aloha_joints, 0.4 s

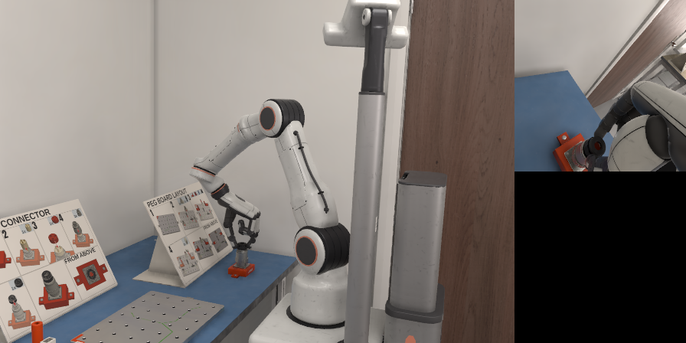R joints 29 23 100 -61 95 106, 426 -350 104, 1 -2 -100, -88 -48 0, 13, tips 19 42 176, 23 90 177, 9 62 97, -14 57 87, -30 57 78. Torso joints 505. Base. Camera -217 1196 614, 36 -92 -15, -93 -36 3
[0.509, 0.397, 1.753, -1.059, 1.665, 1.857, 0.09, 0.019, 0.042, 0.176, 0.023, 0.090, 0.177, 0.009, 0.062, 0.097, -0.014, 0.057, 0.087, -0.030, 0.057, 0.078, 0.505, 0.000, 0.000, 0.000]

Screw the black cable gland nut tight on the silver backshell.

[0.577, 0.537, 1.541, -0.995, 1.969, 1.991, 0.00, 0.024, 0.071, 0.166, 0.027, 0.063, 0.168, 0.009, 0.062, 0.091, -0.015, 0.058, 0.082, -0.030, 0.059, 0.073, 0.505, 0.000, 0.000, 0.000]
